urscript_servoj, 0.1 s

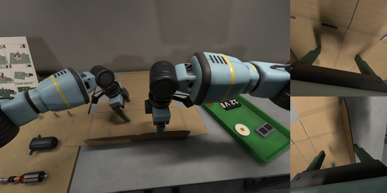R joints 111 27 -92 109 85 -87 -7, 441 -74 83, 4 0 -100, -100 0 -4, 90. L joints 98 22 -84 77 88 -71 -38, 563 42 17, 0 -34 -94, 100 0 0, 109. Torso joints 435. Base. Head -5 46. Camera 176 -7 497, 69 -6 -72, -9 -100 0
servoj([1.9393, 0.4680, -1.6114, 1.9109, 1.4763, -1.5190, -0.1225]) # right
rq_move(46) # right
servoj([1.7031, 0.3793, -1.4595, 1.3445, 1.5299, -1.2350, -0.6545]) # left
rq_move(2) # left
set_torso([0.435])
set_base([0.000, 0.000, 0.0000])
set_head([-0.0876, 0.8039])

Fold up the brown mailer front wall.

servoj([1.9325, 0.4527, -1.6110, 1.8370, 1.4754, -1.5124, -0.1820]) # right
rq_move(123) # right
servoj([1.6870, 0.3765, -1.4737, 1.3484, 1.5054, -1.2107, -0.6446]) # left
rq_move(0) # left
set_torso([0.434])
